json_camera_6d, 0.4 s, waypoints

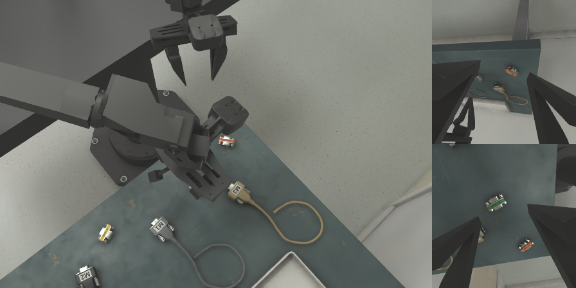R -45 53 655, 0 33 94, -69 -68 24, 52. L -33 -127 708, 7 78 62, 95 -24 19, 52. Camera 1501, 4 -39 -92
{"right": {"position": [-0.045, 0.053, 0.655], "rotation": [-0.726, 0.649, -0.229, -0.688, -0.684, 0.242], "gripper": 0.052}, "left": {"position": [-0.033, -0.127, 0.708], "rotation": [-0.290, -0.574, 0.765, 0.954, -0.235, 0.185], "gripper": 0.052}}

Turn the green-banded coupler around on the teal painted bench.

{"right": {"position": [-0.032, 0.069, 0.681], "rotation": [-0.565, 0.776, -0.281, -0.825, -0.532, 0.190], "gripper": 0.052}, "left": {"position": [-0.033, -0.126, 0.709], "rotation": [-0.286, -0.573, 0.768, 0.955, -0.233, 0.182], "gripper": 0.052}}
